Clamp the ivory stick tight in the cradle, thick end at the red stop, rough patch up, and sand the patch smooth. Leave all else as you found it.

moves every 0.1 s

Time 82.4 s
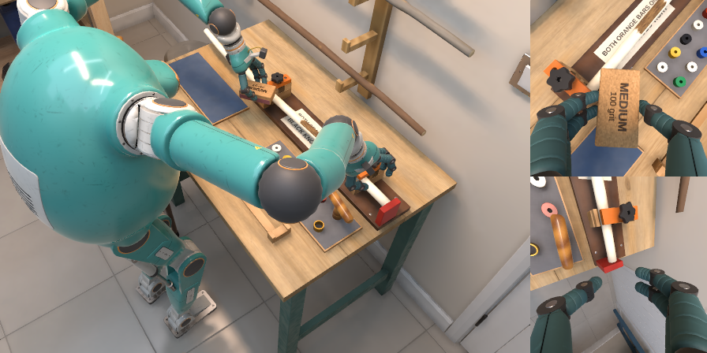C554 R567733419546587518576451542046t500468645i512531647m488531646e513647347 L499749514539591488471500404050t500533645i512467646m488467646e417671558

L549497465500511499500
L550495465500511499500
L551495464499511499500
L549496465499510499500
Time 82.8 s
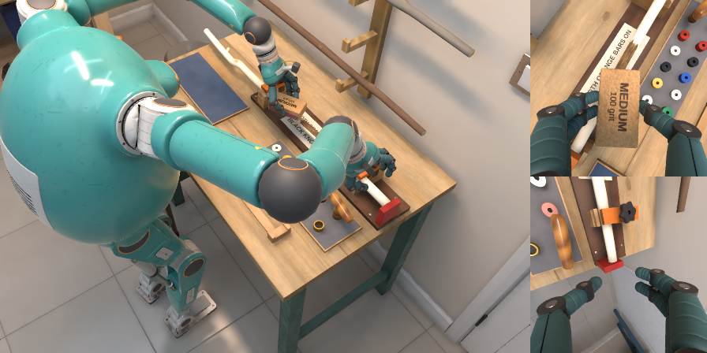C554 R567734419546587518576451542046t500468645i512531647m488531646e513647348 L524748496536591480453499412050t500533645i512467646m488467646e436675543

L548496467500509498500
L540502473500507498500
L526515482500505499500
L514522491
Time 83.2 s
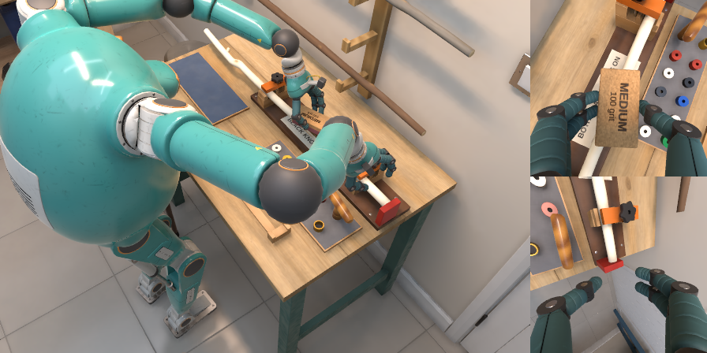C554 R567734419546587518576451542046t500468645i512531647m488531646e513647348 L538751485534591476444499417050t500533645i512467646m488467646e449681524

L505520498
L501513501
L500506501
L500502500500500499500
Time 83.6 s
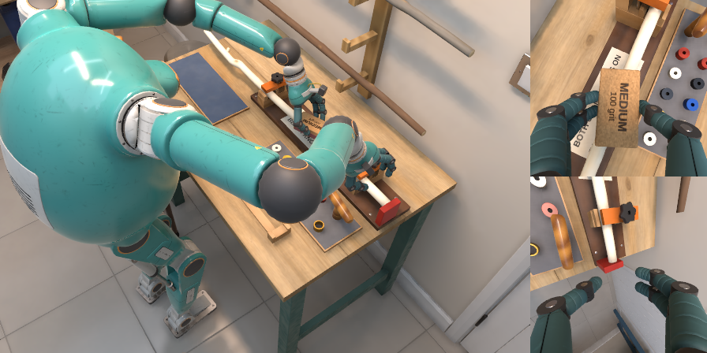C554 R567734419546587518576451542046t500468645i512531647m488531646e513647348 L539756485535591476444500417050t500533645i512467646m488467646e449685520

hold
hold
L505501496
L515504487
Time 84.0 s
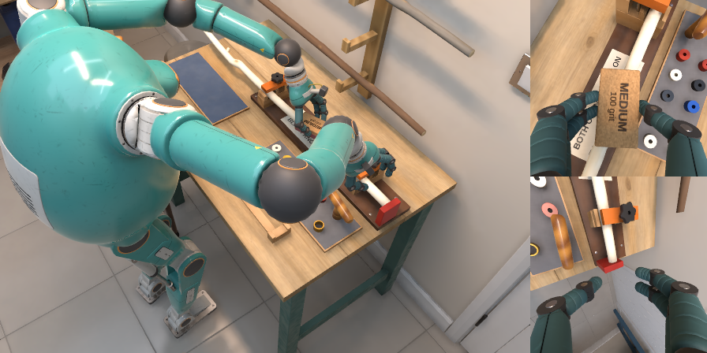C554 R567734419546587518576451542046t500468645i512531647m488531646e513647348 L541756483536590476445500417050t500533645i512467646m488467646e450686519

L520505480
L518505478
hold
L496505503
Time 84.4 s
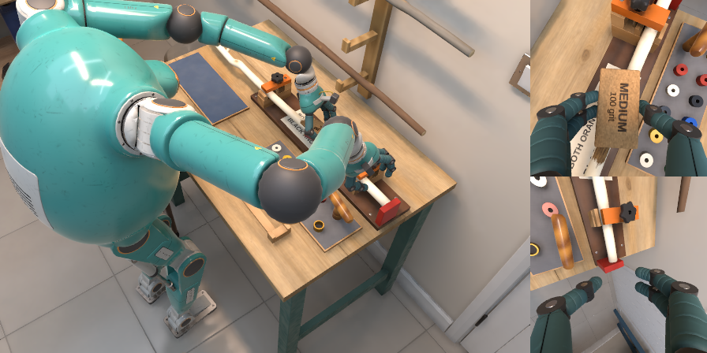C554 R567734419546587518576451542046t500468645i512531647m488531646e513647348 L546756477536590476445500417049t500533645i512467646m488467646e454687505

L484505520
L474505534
L472505538
L477506531
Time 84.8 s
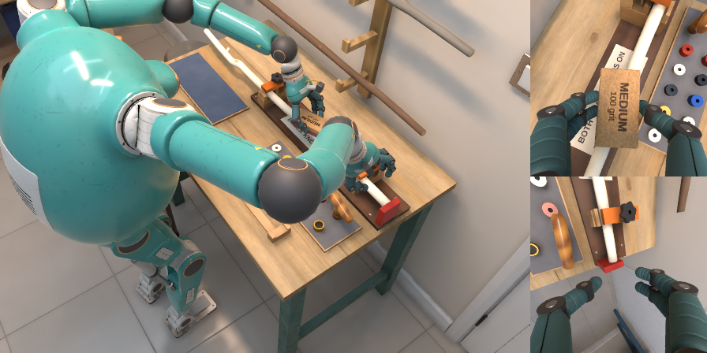C554 R567734419546587518576451542046t500468645i512531647m488531646e513647348 L537756490537590476444500417049t500533645i512467646m488467646e448686524

hold
L502506498
L514506481
L524505467
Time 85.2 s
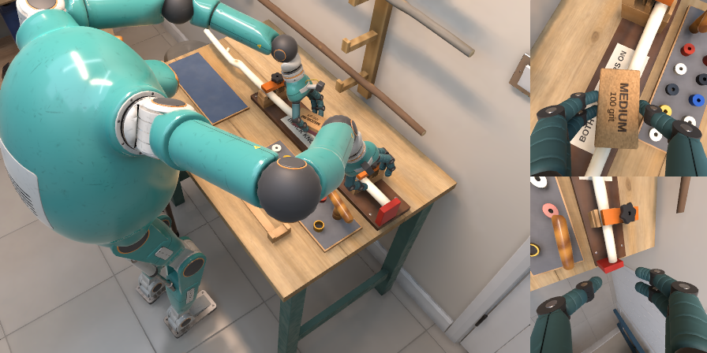C554 R566734419546587518576451542046t500468645i512531647m488531646e513647348 L539756487536590476445500417049t500533645i512467646m488467646e448686523

L526505463
L521505469
hold
L496505502
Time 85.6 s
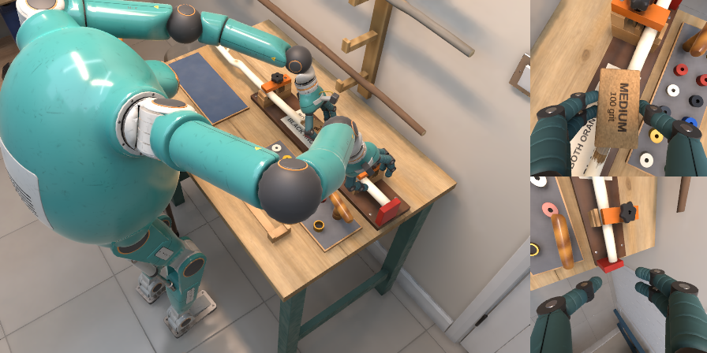C554 R567734419546587518576451542046t500468645i512531647m488531646e513647348 L546756477536590476445500417049t500533645i512467646m488467646e454687505

L484505519
L474505534
L472506538
L477506531
